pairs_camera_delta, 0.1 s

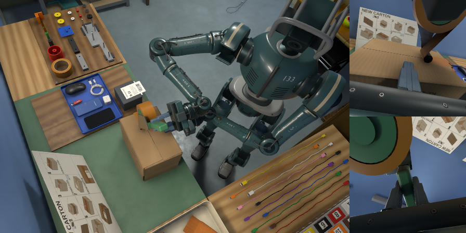R -73 31 990, -88 35 -32, 30 93 21, 22. L -37 61 1185, -93 34 -16, -38 -83 41, 0. Base. Camera 1268, 11 -48 -87

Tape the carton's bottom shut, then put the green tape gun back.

R: position x=+14 y=+29 z=-10 rotation rx=-1.1 ry=+0.8 rz=-0.7 grip=-21 | L: position x=-1 y=+8 z=+9 rotation rx=+0.3 ry=+1.4 rz=-0.9 | base forward=+0 left=+0 turn_left=+0.0
